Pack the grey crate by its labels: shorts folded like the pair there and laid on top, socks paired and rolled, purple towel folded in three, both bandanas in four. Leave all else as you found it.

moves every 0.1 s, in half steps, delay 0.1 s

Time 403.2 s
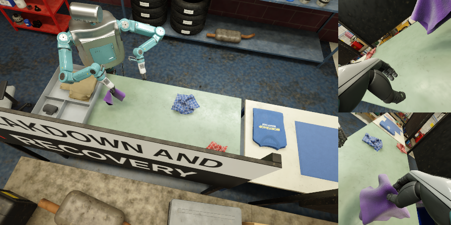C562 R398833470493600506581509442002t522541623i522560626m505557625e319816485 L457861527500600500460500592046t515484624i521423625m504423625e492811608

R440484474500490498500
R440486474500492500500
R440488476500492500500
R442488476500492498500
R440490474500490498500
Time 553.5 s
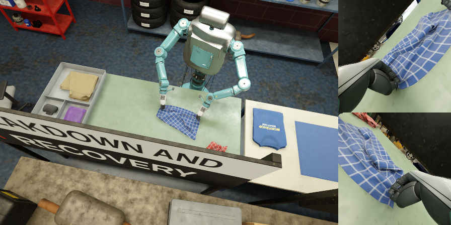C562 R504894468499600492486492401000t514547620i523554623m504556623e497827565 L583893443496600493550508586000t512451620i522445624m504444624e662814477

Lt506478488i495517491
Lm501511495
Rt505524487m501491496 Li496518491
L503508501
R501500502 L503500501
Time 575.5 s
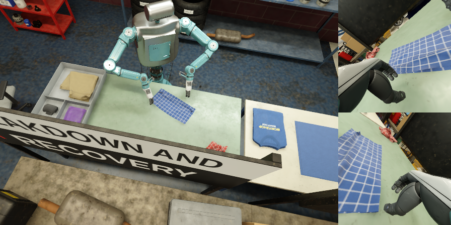C562 R475881476501600498538498408044t515518624i521576625m504576625e396811511 L557881500500600497491503600044t515483624i521424625m504423625e607812574

B501444556
B501448552
B501452547
B501458542
B500463536
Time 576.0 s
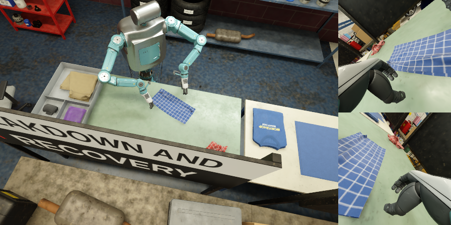C562 R474881466502600498556498417044t515518624i521576625m504576625e390811483 L549881505501600497472503596044t515483624i521424625m504423625e582812589

B500469531
B500475525
B500482518
B499488512
B499494506
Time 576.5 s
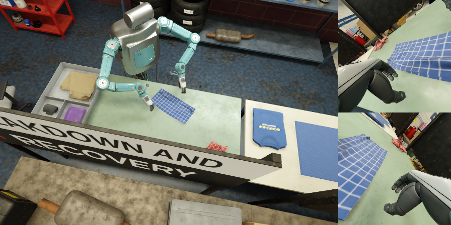C562 R474881461502600498564498423044t515518624i521576625m504576625e389811468 L546881507501600497462503593044t515483624i521424625m504423625e569812594

hold
hold
hold
hold
R511502500500496500500 L495500493500496500500
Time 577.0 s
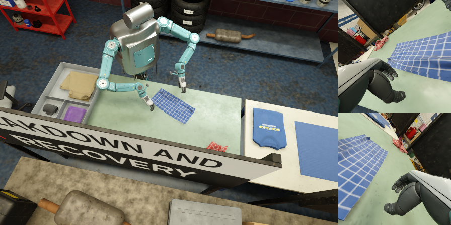C562 R475881461502600498564498424044t515518624i521576625m504576625e389811467 L545881508501600497462503592044t515483624i521424625m504423625e567812595

R528502499501492499500 L494502486499492501500
R545504498501486499500 L488506478499488501500
R557504498501482499500 L485506472499484501500
R562504497503482497500 L483506468497482503500
R564504496503482497500 L483506468497484503500
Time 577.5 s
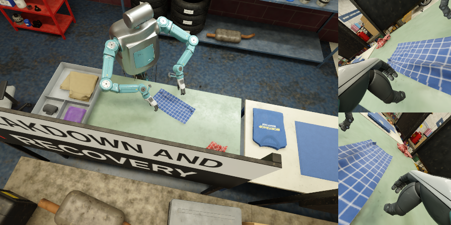C562 R485882460503600500572498431044t515518624i521576625m504576625e395812466 L543882502500600496452503588044t515483624i521424625m504423625e565815590

R562506497503480497500 L483506468497484503500
R562506497503480497500 L483506468499482501500
R562506497503482497500e554494501 L482506470500482503500
R564504496500482497500 L482506470499484504500
R562506497500480497500 L483506468497484503500
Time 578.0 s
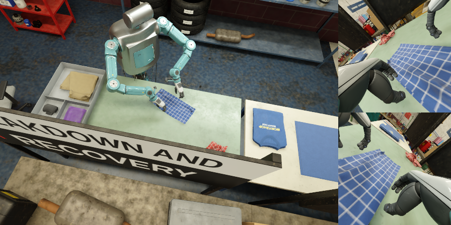C562 R501883460505600503583498444044t515518624i521576625m504576625e408812466 L538883494498600495439503579044t515483624i521424625m504423625e559819580

R561506499503482497500 L485504469499482501500e474506463
R550504499503486497500 L486504474499486501500
R535502497501490499500 L489502482499490501500
R518500498500494500500 L494502492
hold
